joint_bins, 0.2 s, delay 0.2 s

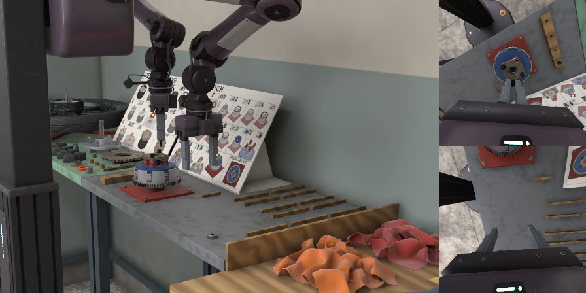R joints 82 36 -121 123 -62 -24 83, 288 -127 130, 0 0 -100, 100 0 0, 66. L joints 82 31 -112 123 -72 -20 148, 300 97 162, -1 1 -100, 52 85 1, 9. Torso joints 880. Base. Camera -521 -1466 508, 53 82 -21, 84 -54 0

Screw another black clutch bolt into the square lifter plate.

128 128 128 128 128 128 128 152 127 127 128 127 128 127 128 0 128 128 128 128
